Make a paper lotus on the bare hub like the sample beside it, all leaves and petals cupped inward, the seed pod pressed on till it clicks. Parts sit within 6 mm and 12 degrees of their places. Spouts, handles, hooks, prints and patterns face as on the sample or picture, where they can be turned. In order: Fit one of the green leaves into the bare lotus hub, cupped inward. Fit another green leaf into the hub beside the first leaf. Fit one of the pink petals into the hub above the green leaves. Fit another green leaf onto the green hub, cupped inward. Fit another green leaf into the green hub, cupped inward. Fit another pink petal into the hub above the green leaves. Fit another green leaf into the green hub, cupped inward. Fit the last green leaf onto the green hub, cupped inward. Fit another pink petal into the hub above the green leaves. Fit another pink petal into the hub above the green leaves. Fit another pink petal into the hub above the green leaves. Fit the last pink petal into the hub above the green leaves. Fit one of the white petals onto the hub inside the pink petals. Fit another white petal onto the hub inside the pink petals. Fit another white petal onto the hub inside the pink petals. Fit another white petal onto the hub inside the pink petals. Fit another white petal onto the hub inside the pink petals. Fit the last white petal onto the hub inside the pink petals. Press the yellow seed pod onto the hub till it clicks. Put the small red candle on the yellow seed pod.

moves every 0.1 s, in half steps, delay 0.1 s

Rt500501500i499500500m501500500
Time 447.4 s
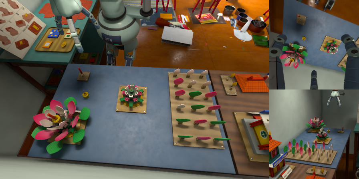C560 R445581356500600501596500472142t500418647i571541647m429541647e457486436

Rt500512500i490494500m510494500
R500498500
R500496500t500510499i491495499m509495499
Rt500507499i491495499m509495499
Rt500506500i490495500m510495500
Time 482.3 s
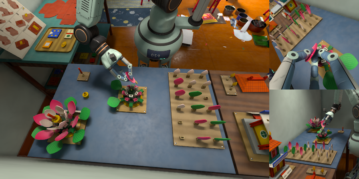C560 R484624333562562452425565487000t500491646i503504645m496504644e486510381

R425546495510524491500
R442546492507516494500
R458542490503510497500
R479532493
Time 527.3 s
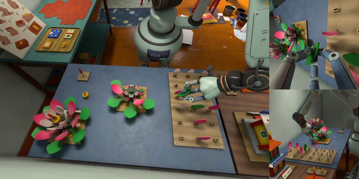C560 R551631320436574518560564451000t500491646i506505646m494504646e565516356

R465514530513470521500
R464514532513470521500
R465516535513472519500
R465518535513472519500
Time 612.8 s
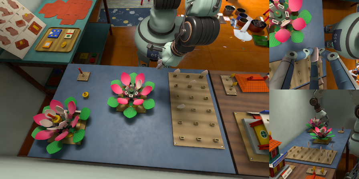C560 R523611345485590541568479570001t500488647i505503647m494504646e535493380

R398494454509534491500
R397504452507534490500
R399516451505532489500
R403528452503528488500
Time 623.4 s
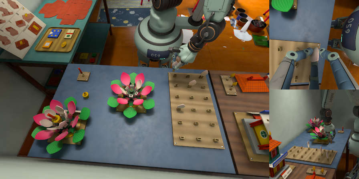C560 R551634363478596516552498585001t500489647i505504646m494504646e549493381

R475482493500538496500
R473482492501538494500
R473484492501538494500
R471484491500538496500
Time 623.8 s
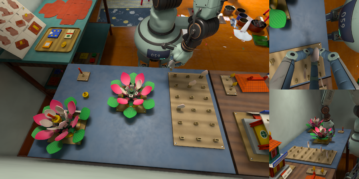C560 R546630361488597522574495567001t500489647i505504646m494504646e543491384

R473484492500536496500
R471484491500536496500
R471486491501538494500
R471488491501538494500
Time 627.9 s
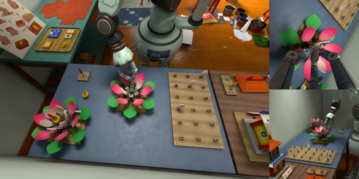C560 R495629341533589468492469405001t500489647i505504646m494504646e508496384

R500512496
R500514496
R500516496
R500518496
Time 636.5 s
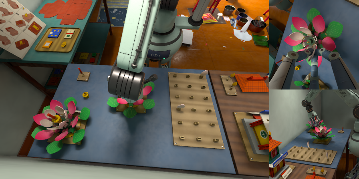C560 R494625315504591541494542409000t500491646i506504646m494504646e516516354

R491526500
R498514504
hold
hold
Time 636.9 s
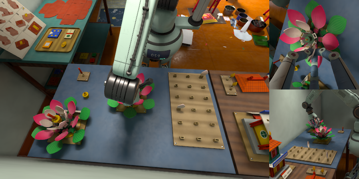C560 R493629316503591541494541409000t500491646i506504646m494504646e515517353

hold
R500502500499504502500
R500506500498508504500
R500508500498508504500
R501510503498504504500
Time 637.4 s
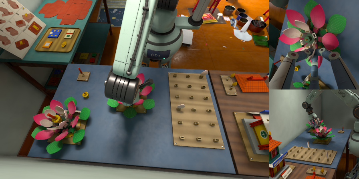C560 R493630316503592540489540409000t500491646i506504646m494504646e515517353

R501510503
R501510503
R500514504
R500516504
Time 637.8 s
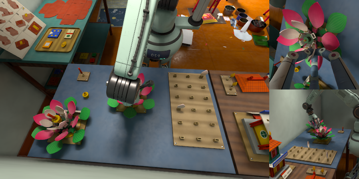C560 R493632316502592540488540409000t500491646i506504646m494504646e515518353

R500516504
R500516504
hold
hold
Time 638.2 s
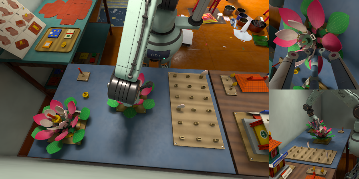C560 R493635317502592540488540409000t500491646i506504646m494504646e515519352

R500500500
hold
Rt500507497i493496496m508495495
Rt500502499i498498499m503498499
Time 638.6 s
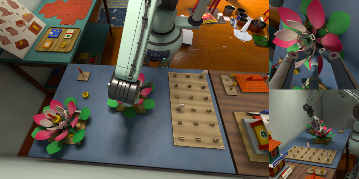C560 R493635317502592540488540409000t500491646i506504646m494504646e515519352

R499502497t500499500i501501500m499501500
R500504496t500497500i503502500m497502500
R501502494t500495500i504502500m496502500
R499492493t500489499i509505500m490505500
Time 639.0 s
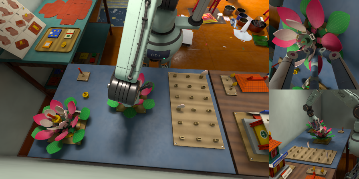C560 R493636317502592540488540409005t500488647i508506646m493506646e515520351

R501480494t500492499
R501466494t500495500m493503500
R500456491
R502456490
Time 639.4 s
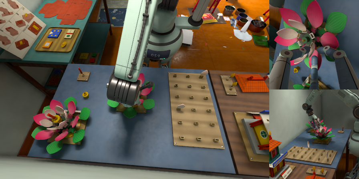C560 R493630315502592540488540409024t500479646i516510646m484510646e516517353

R509464491i501500500m499500500
R523480493t500501500i501500501
R539496496497500501500
R555506494491500500500
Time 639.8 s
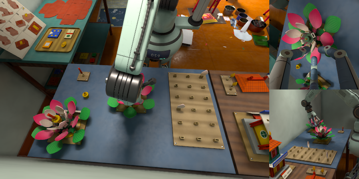C560 R496624313502592539488539409025t500479647i518510646m483510646e519515355

R569508492487498501500
R583508491485498500500
R596506490482498501500
R600508492480498500500
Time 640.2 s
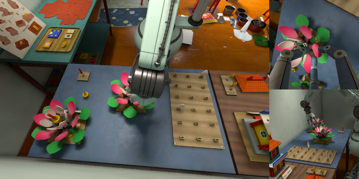C560 R512626311501595530489530405025t500480647i518510647m483510646e527509358

R602510493480498500500
R603514495480498500500
R602518497478498499500
R599524498479498497500
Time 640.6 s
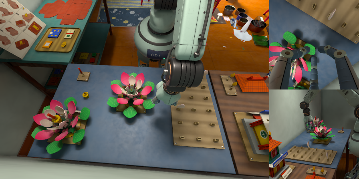C560 R537629309499599513491513401025t500480647i518510647m483510646e537505362

R589528498481498498500
R576534497486498498500
R562538499487500499500
R538548499492500499500
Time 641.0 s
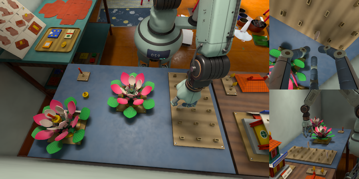C560 R552635308499600503492503400025t500480647i518510647m483510646e545506361

R518556499
R504556500
R500550500
R500540500
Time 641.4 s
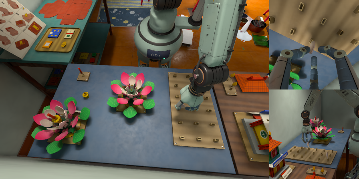C560 R556647308500600501492501400025t500480647i518510647m483510646e547513355

R500526500
R500512500
hold
hold
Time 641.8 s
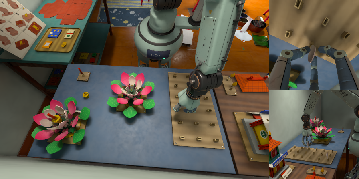C560 R556652308500600501492501400025t500480647i518510647m483510646e547515353

R499500502t500505500i495497500m504498500
hold
R499500502t500505500i495497499m504498500
Rt500505500i495497499m504498500
R499500502t500505500i495497500m504498500
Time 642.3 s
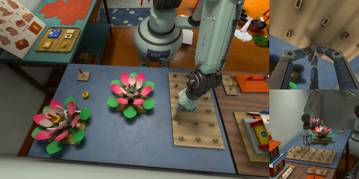C560 R556652309500600501492501400015t500485647i513507647m486508647e547515353

R500500504t500505500m504497500
Rt500505500i496498500m504497500
R499498502500498500500t500503500i495497500m504497500
R499488502i498498499m502499499
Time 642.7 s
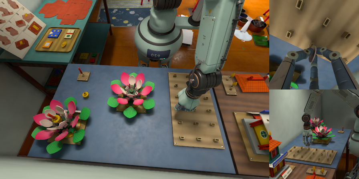C560 R556652309500600501492501400005t500490647i509506647m490506647e547514353

R499476502t500505497i494496496m505497496
R497462501t500508495i491494493m508495494
R491450500502496501500t500510494i491493493m509494494
R478444501505484502500m509494495
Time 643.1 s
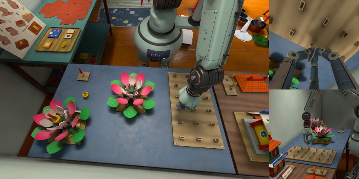C560 R555645310500600501493501400001t500491647i506505646m493505645e546509357

R467444501509474504500i493493495
R458446501512468508500t500509496
R451450502514464508500
R446456502514464508500
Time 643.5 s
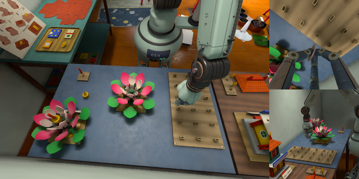C560 R548633310496600507513507401000t500491647i506504646m493505645e542505362

R441458504514464508500t500509495i491494494
R439464508514464508500
R437470509514464508500
R436476511514464508500
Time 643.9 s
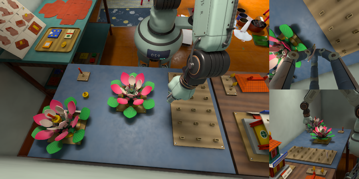C560 R535625312488598515539518410000t500491646i506505645m493505645e539502365

R435482513514464508500
R434490515514464508500
R433498518516464509500
R434506521516466509500
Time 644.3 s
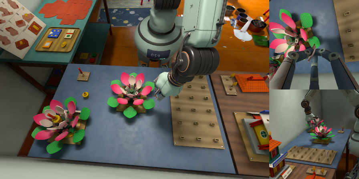C560 R520621315478595520560529426000t500491646i506505645m493505645e535502366

R437514522514466508500
R450522524510472507500
R462528522508480506500
R476526514505490504500
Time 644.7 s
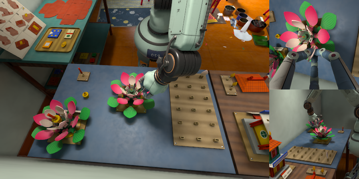C560 R507625320469592522573539444000t500491646i506505645m493505645e533503364

R488524508
R496514505500498500500
hold
hold
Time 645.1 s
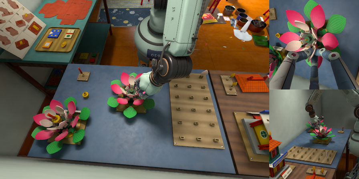C560 R505629322467592523575540447000t500491646i506505645m493505645e532504363

hold
R500504500500502504500
R500510500499502506500
R499514502500502504500
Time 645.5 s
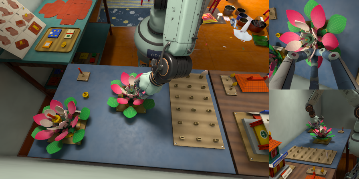C560 R505630322465591523574542447000t500491646i506505645m493505645e532505362

R497514503
R497516503
R497516503
R497516503
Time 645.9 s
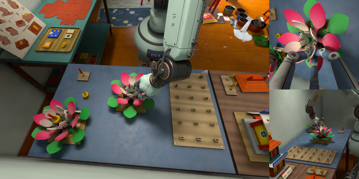C560 R504633322464590523573543447000t500491646i506505645m493505645e532507360

R495516502
hold
hold
hold
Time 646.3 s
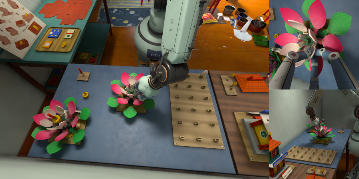C560 R503635322464590523573543446000t500491646i506505645m493505645e532508359

R502500501t500504498i495497498m504497498
R503502499t500501500i499500500m501500500
R504502495t500498500i502501500m498501500
R504502495t500496500i504502500m496502500
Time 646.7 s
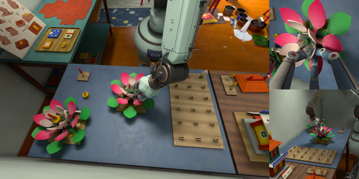C560 R504636322464590523573543446004t500489647i507506646m492506646e532508358

R506492496t500490499i509505500m491504500
R506478496t500490499i509504500
R509462495t500493500i508503501m493503501
R513448495
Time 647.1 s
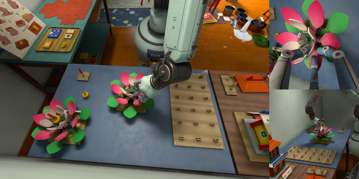C560 R505631321464590523573543446022t500479646i515510646m484509646e533506361

R519444497
R528444501t500501500
R546456510498504499500t500501500
R564470520495510498500
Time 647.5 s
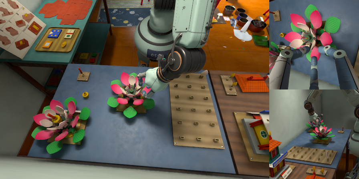C560 R512620322464591523573542446024t500479647i517510647m483510647e536500368

R583484530491520496500
R593498537487528494500
R596512540484532493500
R599520542484534493500
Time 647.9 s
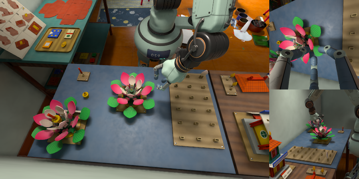C560 R531619329471594519562534429024t500480647i517510647m483510647e541496375

R599524544484534491500
R599526544484534491500
R598526546485534489500
R600526547485536489500
